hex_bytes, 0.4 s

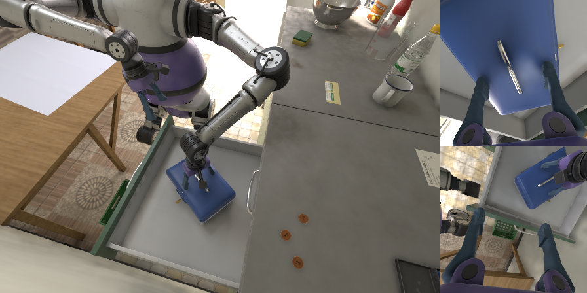R -206 502 510, 27 95 -18, -13 -15 -98, 100. L -60 695 328, 1 100 -2, -84 0 -54, 100. Camera 790, 3 82 57, 100 -3 0

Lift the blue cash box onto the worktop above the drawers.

86079FABF72184FB8500076E7BF7197FB7FA8E6000
